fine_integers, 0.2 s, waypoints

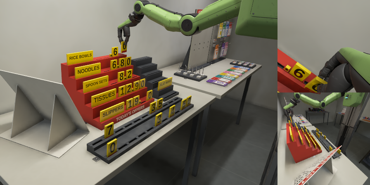R 754 -234 315, 2 -6 -100, 100 -9 3, 3, tips 15 37 124, 24 54 126, 7 56 125, -10 43 56. Base. Camera -17 798 526, 50 -79 -36, -83 -55 7
75386,-23392,31504,22743,20782,-382,321,1489,3674,12416,2393,5439,12579,669,5552,12511,-990,4272,5594,0,0,0

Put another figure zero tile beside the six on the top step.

77037,-23507,31490,22643,20679,-183,0,1694,5177,11913,2200,4618,12276,606,4923,12210,-988,4276,5587,14,0,-6
